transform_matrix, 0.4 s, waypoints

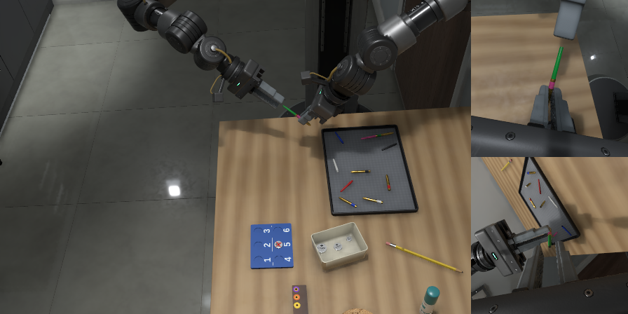R 532 -106 162, 14 81 -57, -23 -54 -81, 19. L 544 -32 121, -10 -57 -82, -98 18 0, 6. Camera 1509 87 1106, -62 -21 -75, -20 97 -10
right matrix: 0.962 -0.235 0.140 0.532 -0.248 -0.537 0.806 -0.106 -0.114 -0.810 -0.575 0.162; gripper: 0.019
left matrix: -0.144 -0.985 -0.101 0.544 -0.805 0.175 -0.566 -0.032 0.575 0.000 -0.818 0.121; gripper: 0.006

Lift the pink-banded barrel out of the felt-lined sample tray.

right matrix: 0.962 -0.233 0.140 0.532 -0.247 -0.538 0.806 -0.102 -0.113 -0.810 -0.575 0.159; gripper: 0.012
left matrix: -0.132 -0.986 -0.106 0.544 -0.809 0.169 -0.563 -0.032 0.573 0.011 -0.820 0.121; gripper: 0.000
